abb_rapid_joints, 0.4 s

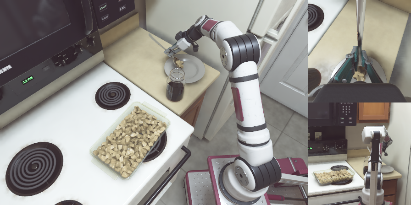R joints 73 39 -14 79 54 53 -94, 522 -656 1029, 56 -25 -79, -34 -94 6, 9. Torso joints 375. Camera 649 207 1780, -3 -58 -81, -100 5 0
MoveAbsJ [72.9,39.5,-13.5,79.4,53.8,52.8,-93.9], vmax, fine, tool0;
g_MoveTo 8.8;
Set_torso [375.3];

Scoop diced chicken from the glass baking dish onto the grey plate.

MoveAbsJ [83.9,35.3,-4.6,91.4,73.8,48.3,-112.3], vmax, fine, tool0;
g_MoveTo 0.4;
